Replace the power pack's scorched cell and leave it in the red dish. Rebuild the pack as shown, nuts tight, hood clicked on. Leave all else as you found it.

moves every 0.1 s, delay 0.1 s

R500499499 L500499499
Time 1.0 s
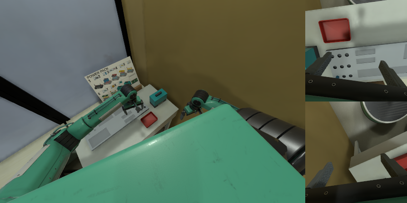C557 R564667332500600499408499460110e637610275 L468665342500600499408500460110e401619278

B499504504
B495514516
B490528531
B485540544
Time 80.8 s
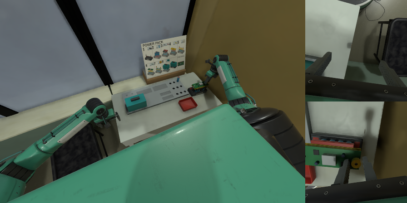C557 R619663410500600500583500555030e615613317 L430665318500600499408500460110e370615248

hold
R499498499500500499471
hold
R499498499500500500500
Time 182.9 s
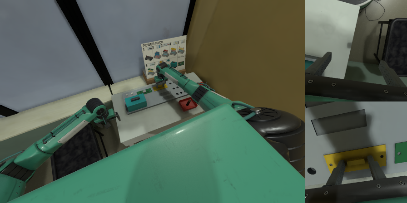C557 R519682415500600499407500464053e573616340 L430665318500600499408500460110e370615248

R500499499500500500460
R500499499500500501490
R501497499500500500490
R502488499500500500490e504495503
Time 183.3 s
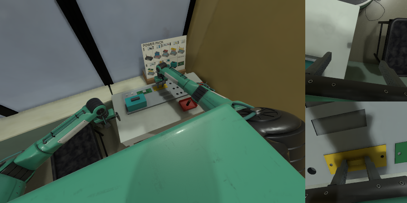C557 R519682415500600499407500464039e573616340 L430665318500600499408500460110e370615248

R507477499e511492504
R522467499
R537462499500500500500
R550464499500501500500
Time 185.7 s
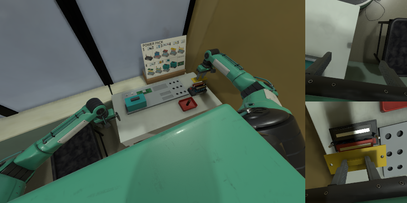C557 R602656414500600500405500469039e625593324 L430665318500600499408500460110e370615248

R506500478
R506502479
R504507485
R501511493
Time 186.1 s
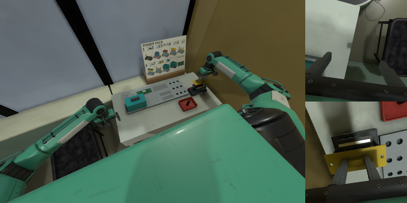C557 R605657407500600500405500469039e631590318 L430665318500600499408500460110e369615248

R499513497
R499514498
R500514499
R500513499
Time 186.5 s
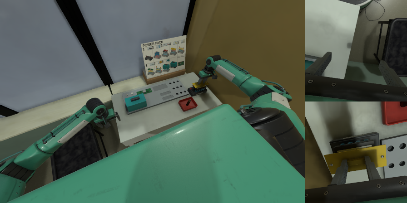C557 R605663406500600500405500469039e630593318 L430665318500600499408500460110e370615248

R500508499
hold
hold
R499499498500500500514
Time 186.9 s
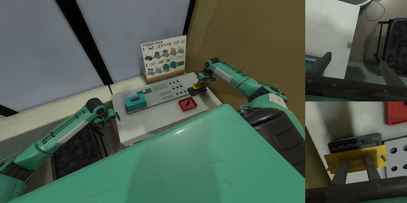C557 R605666406500600500405500469039e629594318 L430665318500600499408500460110e370615248

hold
hold
R500498499
R500496499
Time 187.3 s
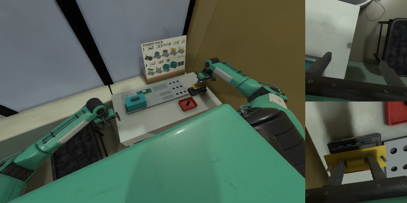C557 R605667406500600499405500469053e629594318 L430665318500600499408500460110e370615248

R498487499
R493477498
R477470497
R459469496
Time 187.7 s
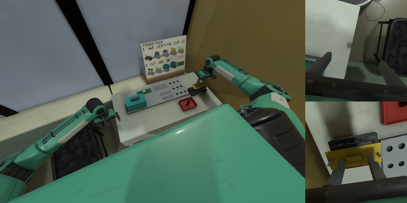C557 R600659406500600500405500469053e630591318 L430665318500600499408500460110e369615248

R445475494500499500500
R439484494
R436492494
R436496494
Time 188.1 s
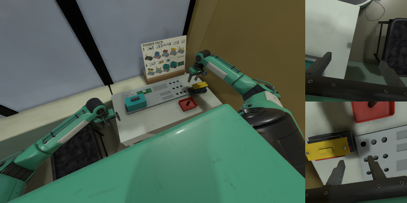C557 R575651404500600500405500468053e623597324 L430665318500600499408500460110e370615248

R436499494
R436501494500499500500
R435503494
R435505494
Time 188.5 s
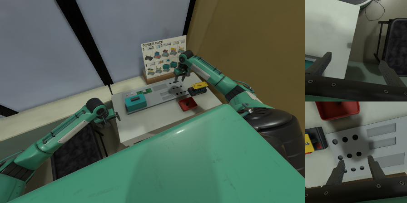C557 R547652402500600499406500467053e608606331 L430665318500600499408500460110e370615248

R436506494e457515517
R436507493500499500500
R436508494
R437510494
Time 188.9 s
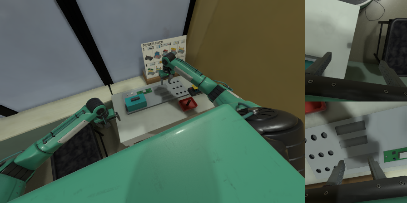C557 R520655400501600499406500466053e588612338 L430665318500600499408500460110e370615248

R437511494
R437512494500499501500
R437513493
R438514494
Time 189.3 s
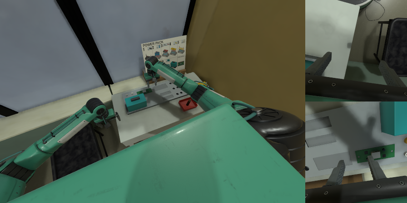C557 R489662397500600499406500465053e566616342 L430665318500600499408500460110e370615248

R438515494
R439517494501499500500
R442519494
R448520495
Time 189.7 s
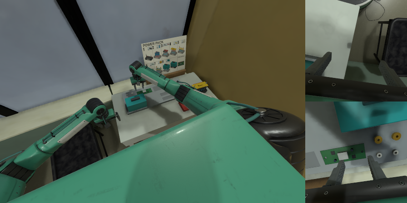C557 R464670395501600499407500464053e542615342 L430665318500600499408500460110e370615248

R462520496
R477517497
R491510498
hold
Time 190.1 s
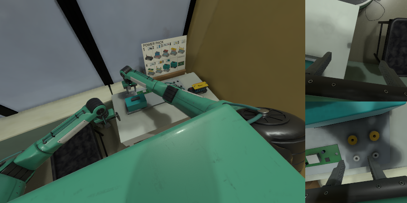C557 R454676395501600499407501465053e529613339 L430665318500600499408500460110e371615248

R501499500
hold
R501501500500500500475
R501505500
